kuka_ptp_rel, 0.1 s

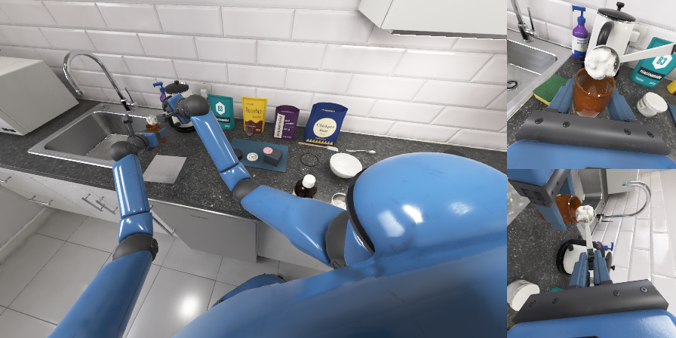R joints -11 47 88 10 -69 75, 804 -44 230, 85 32 -41, 34 26 91, 13. L joints -7 44 72 26 -50 155, 841 49 135, 83 -44 -34, -47 -89 0, 60. Torso joints 592. Base. Head -29 50. Camera 98 -37 604, 56 -31 -77, -48 -88 0

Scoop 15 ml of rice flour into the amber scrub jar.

R: PTP_REL {A1 0.06, A2 -1.25, A3 0.92, A4 0.94, A5 2.68, A6 -5.59}
R: GRIP(0.0)
L: PTP_REL {A1 0.01, A2 -0.02, A3 0.05, A4 0.00, A5 -0.02, A6 0.01}
L: GRIP(50.2)
